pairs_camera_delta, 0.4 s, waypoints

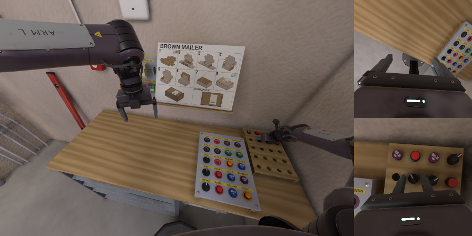R 577 142 810, 2 28 96, 100 2 -2, 40. L -148 -5 487, 0 72 69, 98 -12 13, 110. Base. Camera 734, 0 -72 -69

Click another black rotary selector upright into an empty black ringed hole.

R: position x=+0 y=+5 z=+4 rotation rx=+0.0 ry=+0.1 rz=+0.0 grip=-40 | L: position x=+0 y=+0 z=+0 | base forward=+0 left=+0 turn_left=+0.0
